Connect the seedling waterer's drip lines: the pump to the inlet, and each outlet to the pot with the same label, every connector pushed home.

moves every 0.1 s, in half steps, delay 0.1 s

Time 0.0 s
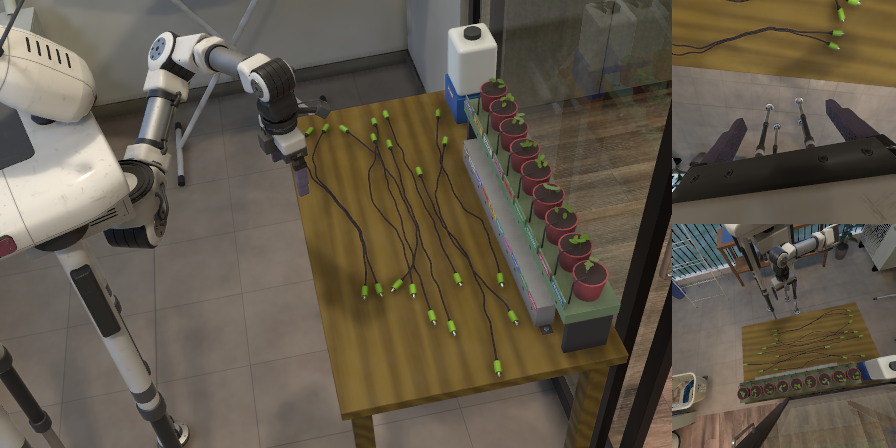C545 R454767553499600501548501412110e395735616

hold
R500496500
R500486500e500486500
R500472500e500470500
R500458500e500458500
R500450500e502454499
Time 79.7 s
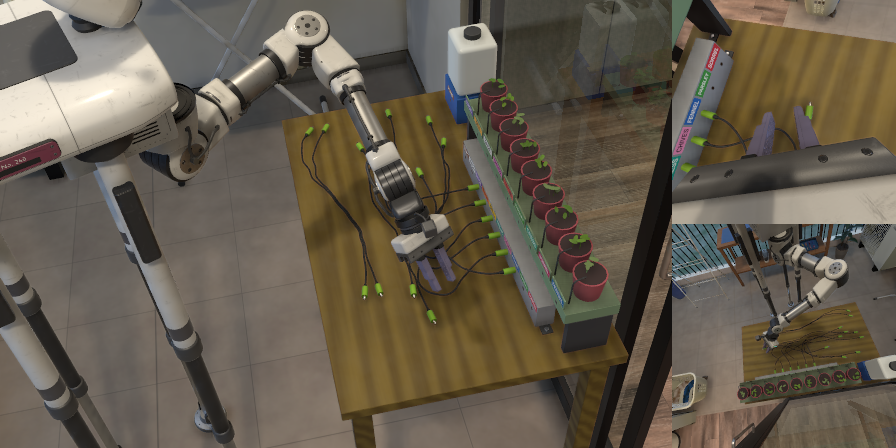C545 R528812514535581453419502442028e466728613

R473532484501536502500
R474528486501532502500
R482522490501522502500
R489514495501516502500
R496508498
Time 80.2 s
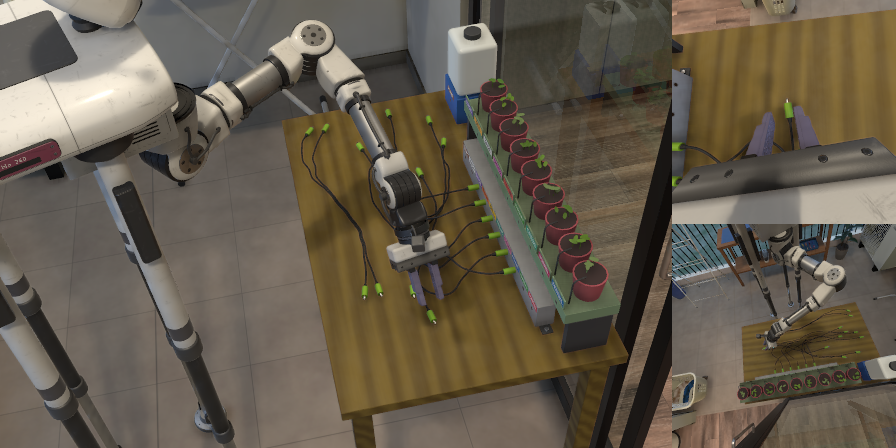C545 R522819510520582446406500465028e468733612

hold
hold
hold
R499506498e504496495
R499512496500502500500
R500522493499504498500
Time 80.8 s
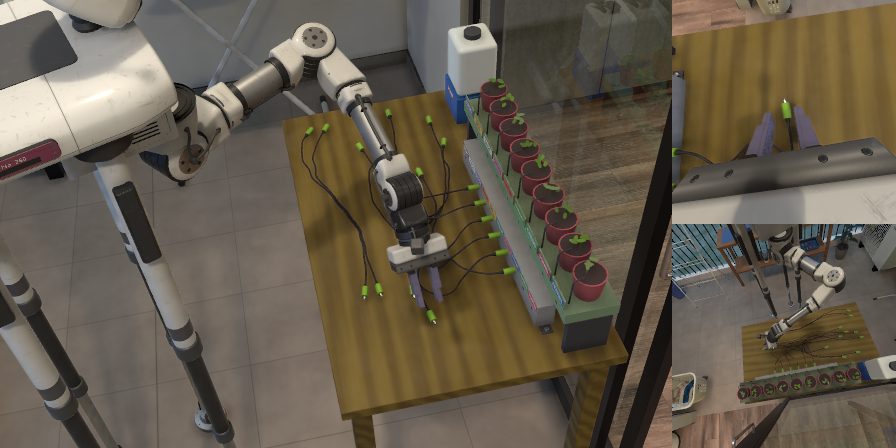C545 R521820510519582446405500467028e468735612

R501528490499504498500
R500524493
R501518497
R500514500
R500512500
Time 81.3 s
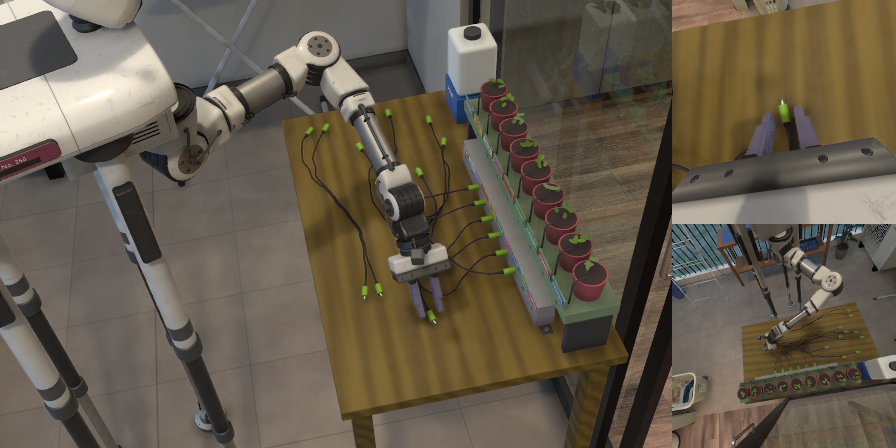C545 R522826508518582445405501470028e470739610

hold
hold
R500500500500500500472
hold
hold
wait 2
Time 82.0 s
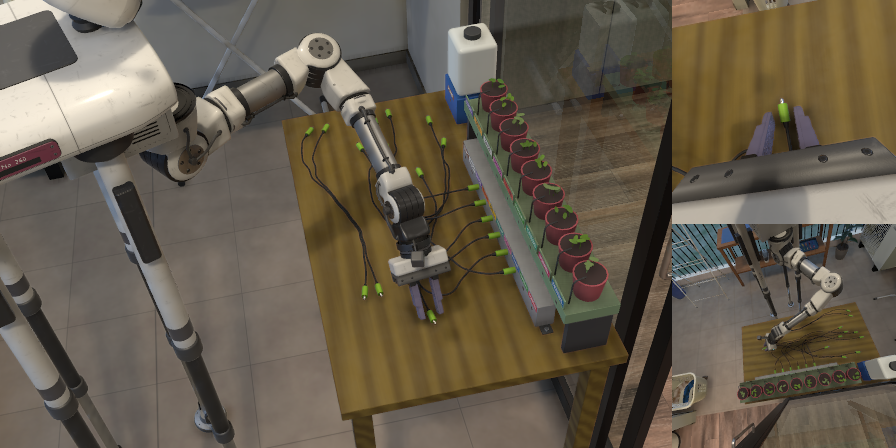C545 R522827508518582445405501470024e470740610

hold
hold
hold
R500488500500498500500e502482496
R501476502500492500500e499472498
R504468502500482500500e499460496
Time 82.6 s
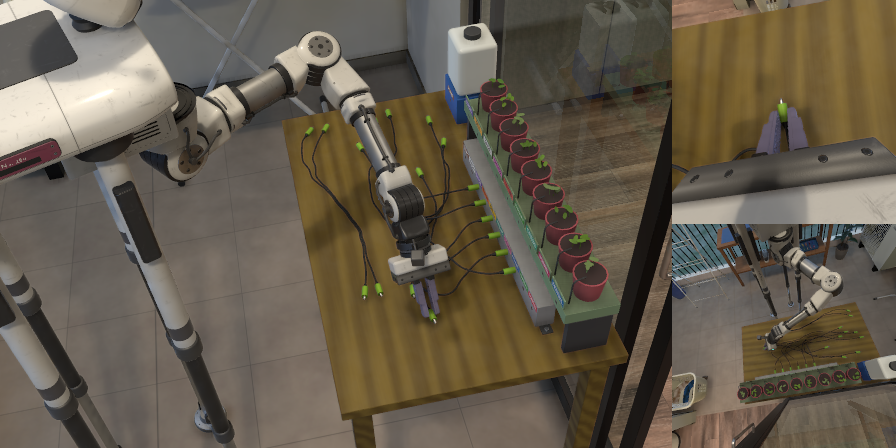C545 R522826508519582446405501468012e470739610

R506464501500472500500
R510460501500464500500
R513460501500460500500
R520460506500460500500
R526466507500460500500
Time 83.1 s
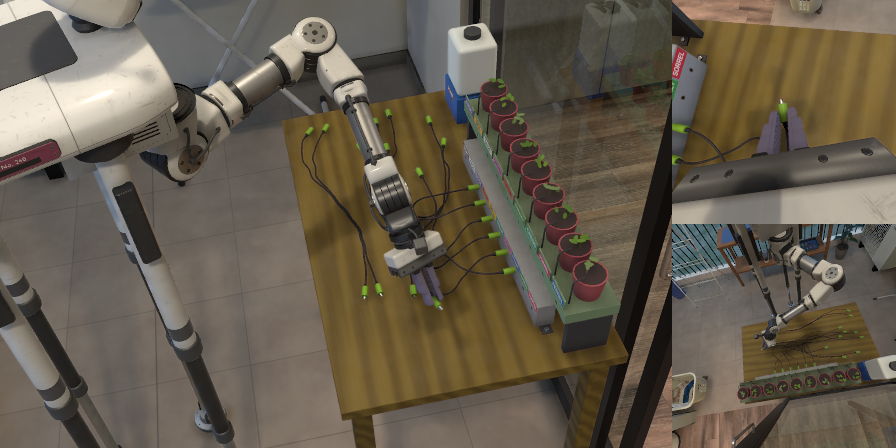C545 R524816509533582453418501443012e470730610

R533476507500460500500e507508493
R539484508500460500500e511512491
R543496510500460500500e514520488
R543506510500460500500e518526483
R540512510500460500500e520528480
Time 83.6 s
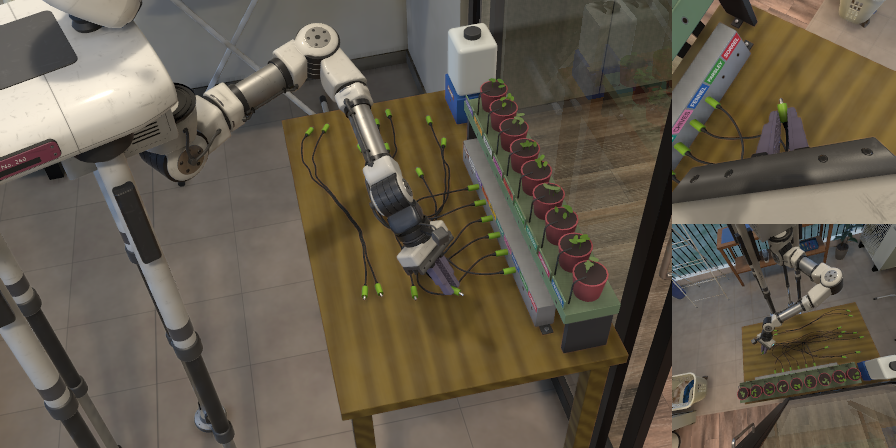C545 R533812511548582468444500417012e471733608

R540514510500460500500e521528477
R539514508500462500500e521526474
R540516510502462499500e524524467
R542516509502460499500e526526466
R539518508500460500500e525522462
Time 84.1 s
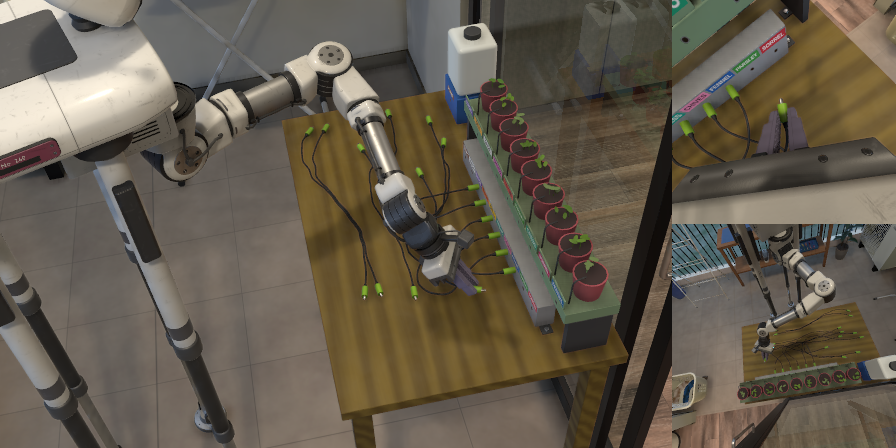C545 R544815514556582487477500403012e477740602

R539516508500460500500
R537516509500462500500
R536516507500464500500
R532516508502470499500
R528514506502482499500
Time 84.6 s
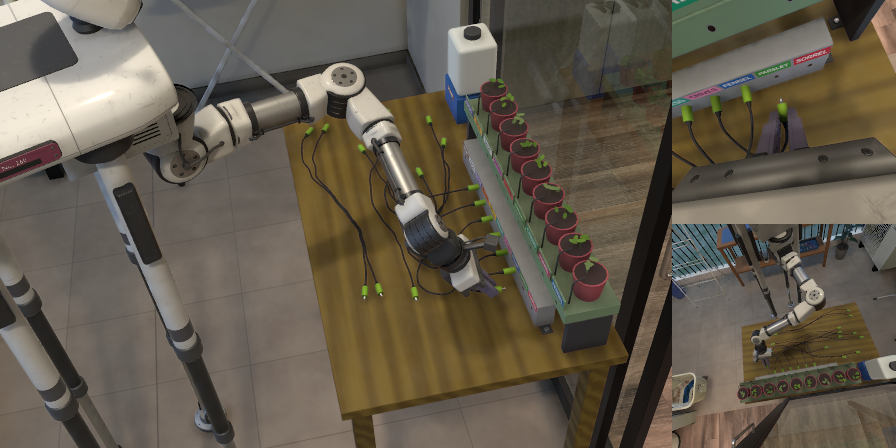C545 R554820516557582506511500401012e483747591

R525512505499492498500e506504487
R517508503
hold
hold
hold
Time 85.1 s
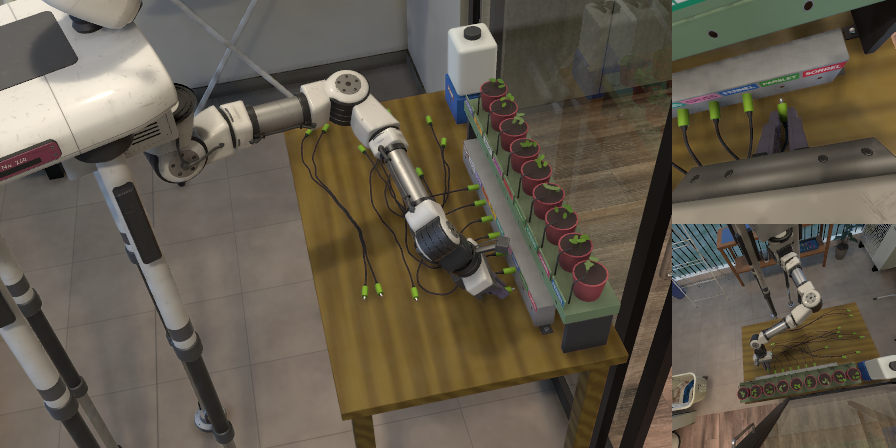C545 R558822517557582510517500401012e485748587

R509498496501500502500
R520496494
R521496496
R514498500
R511500502
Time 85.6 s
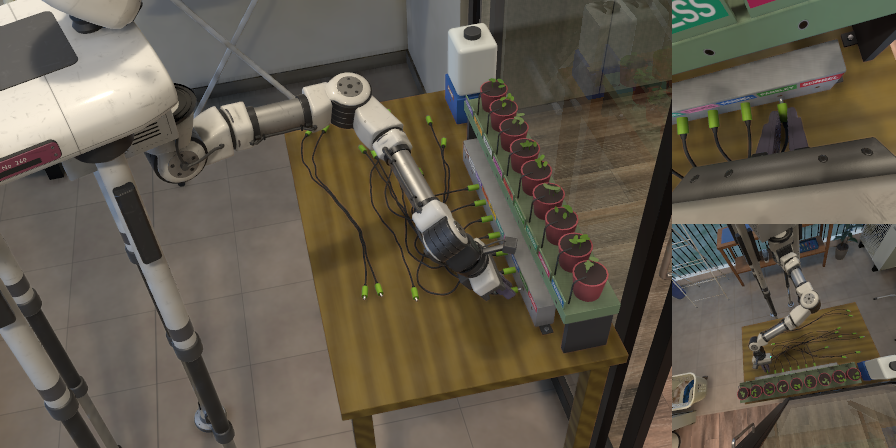C545 R562821516556582510517500401012e485748585

R513500501
R516500502
R518498505
R522500507499500496500
R524500508
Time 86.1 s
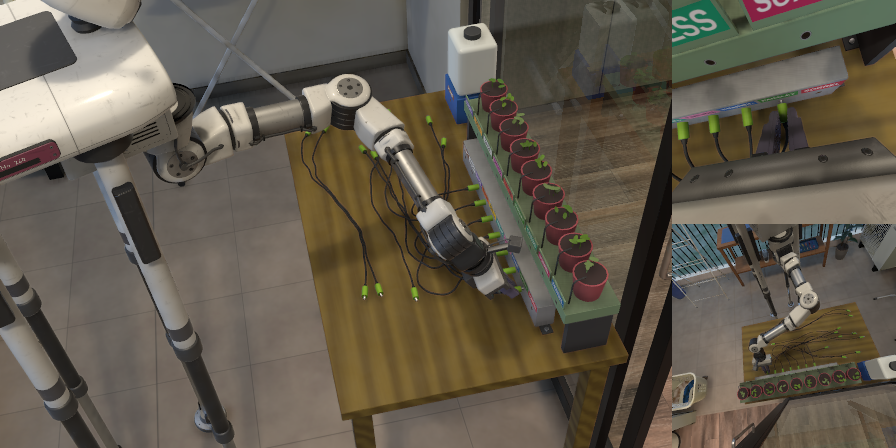C545 R563821516555583510517500401012e486749584

R524498508501500494500
R522498507
R512498504
R504498502501500497500
R500500500e500496500
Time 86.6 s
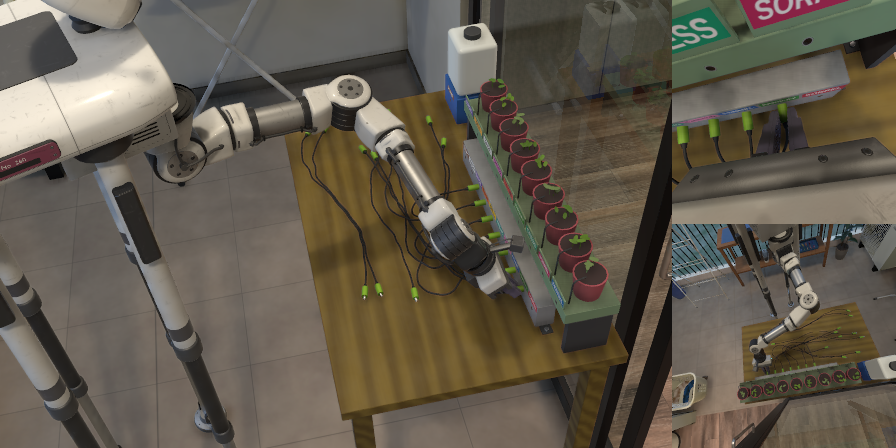C545 R565821517556582510517500401012e486749584

R497500499e500494500
hold
R497500499
hold
hold
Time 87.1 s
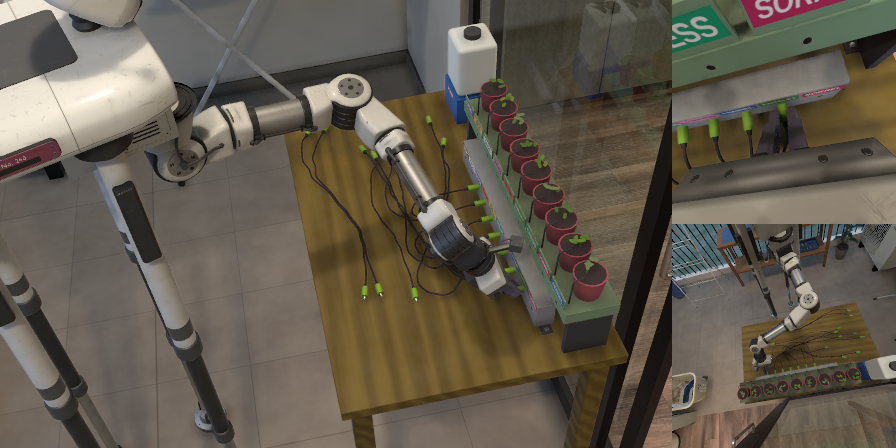C545 R565821517557582510517500401012e486749584

R497500499500500500517
hold
hold
hold
hold
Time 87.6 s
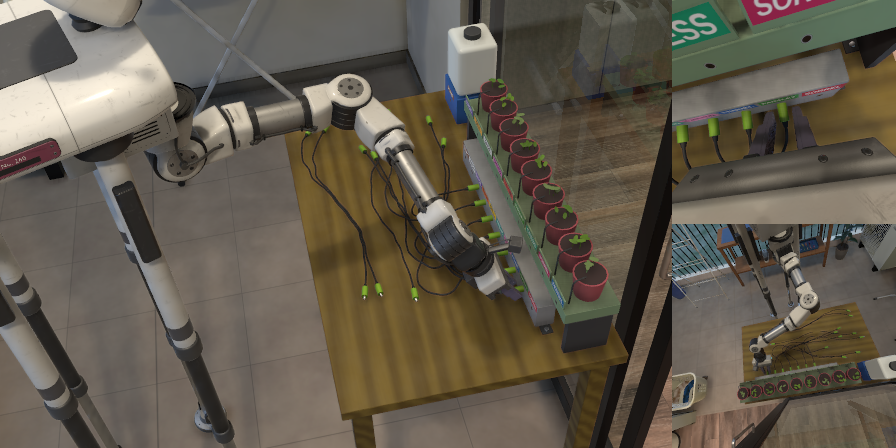C545 R564821516557582510517500401028e486749584

hold
R493492500
R483478499
R468460506500494500500
R453446519500482500500e493464522
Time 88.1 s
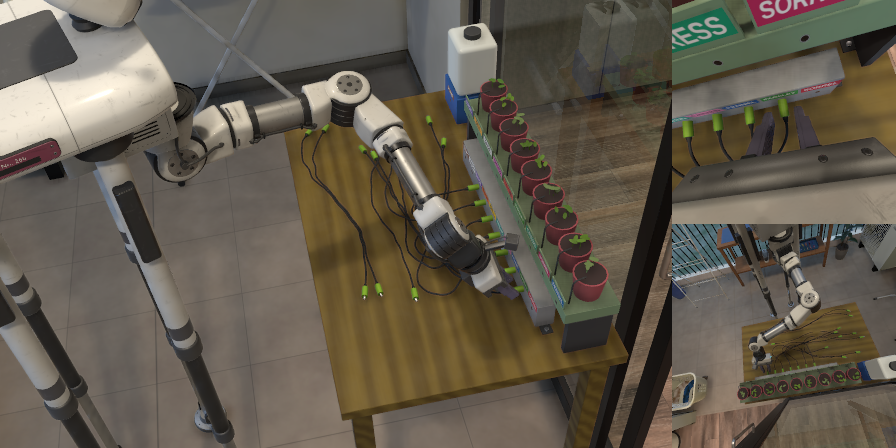C545 R562818516557582510517500401029e485748585

R443444540500474500500e485462536
R440450566501472502500
R446466588500470500500e465474564
R452486601500468500500e461480564
R459494606501468502500e458486564
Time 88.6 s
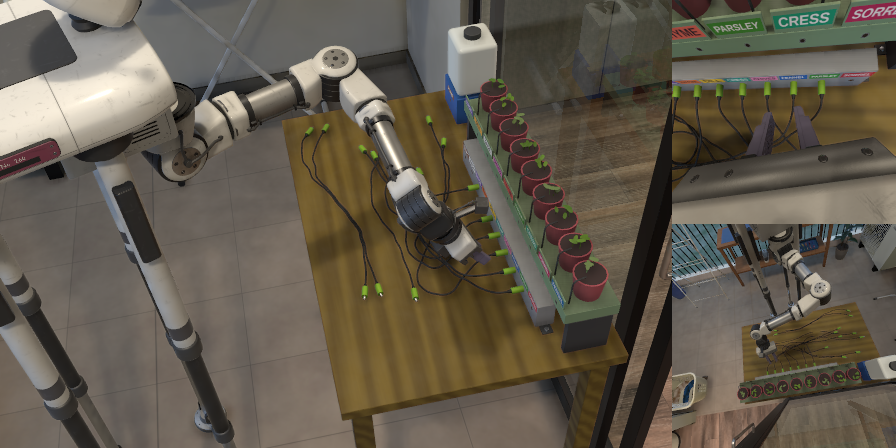C545 R547807532553581523540500408029e480740596

R463498608501470502500e454492564
R464500610500470500500e449494565
R462502609500470500500e449496557
R463500608500468500500e449494553
R462502606501470502500e444496553
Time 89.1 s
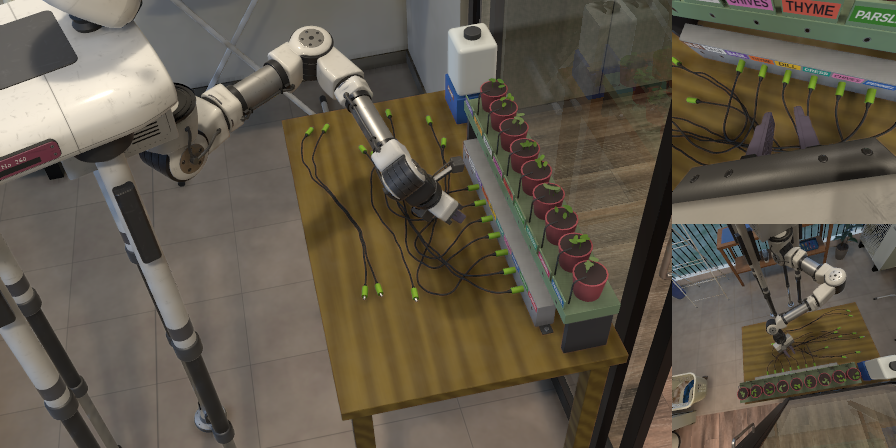C545 R537806561545582536563500422029e468737613

R463502608501470502500e442496550
R462502606500470500500e441494546
R464500605500470500500e443492540
R464500605500470500500e438494541
R464502605500470500500e441496534
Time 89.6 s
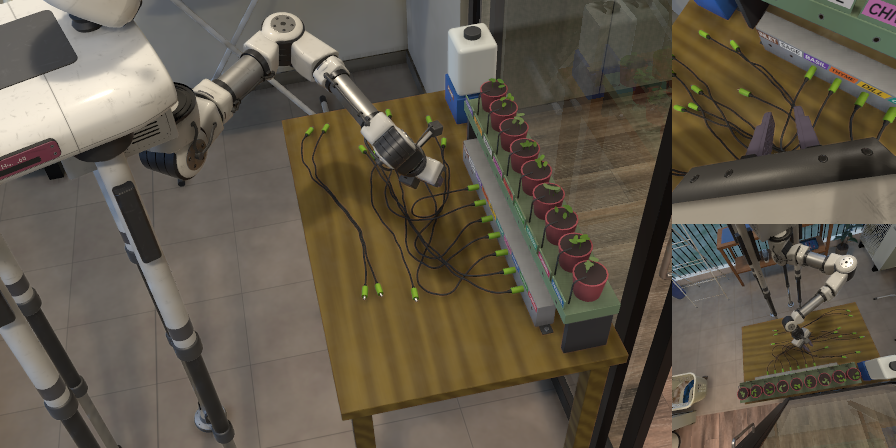C545 R527806589533582547582500443029e452736626

R465500607500470500500e440496532
R465500607501470502500e444496527
R464498605501470502500e444496525
R463500604500470500500e443496523
R464500605500470500500e450500519
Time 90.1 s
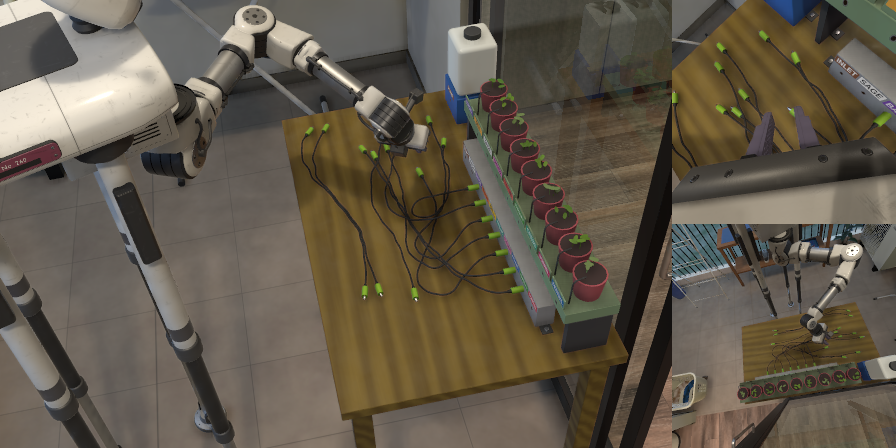C545 R517807617519582554594500467029e436735634

R464502605500472500500e451500516
R466506604502472499500e458506513
R464512602502472499500e462508511
R465522600501470502500e474512508
R468538590501472502500e480524506
